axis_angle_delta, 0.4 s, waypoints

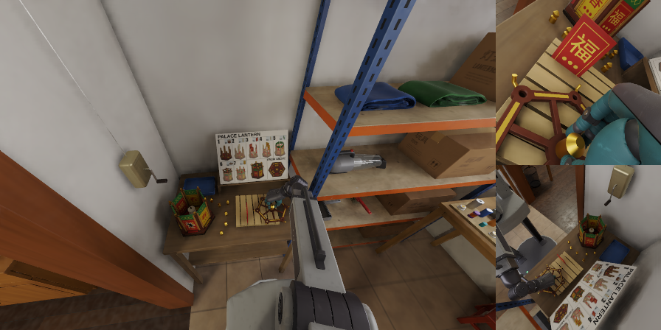R 539 -14 48, 3 -3 -100, 17 99 -2, 15, tips 15 31 122, 24 63 123, 6 59 122, -8 29 64, -17 31 56. Base. Camera 35 165 880, 71 -5 -70, -7 -100 0

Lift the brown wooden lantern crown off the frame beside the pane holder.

position: 0.0 0.0 0.9; rotation: 0.11 0.56 -0.82 0.1; gripper: 2.2; thumb: 0.0 -0.4 0.0; index: 0.0 0.5 0.0; middle: 0.0 0.4 0.0; ring: 0.0 0.0 0.0; little: 0.1 0.0 0.0
base: 0.0 0.0 0.0
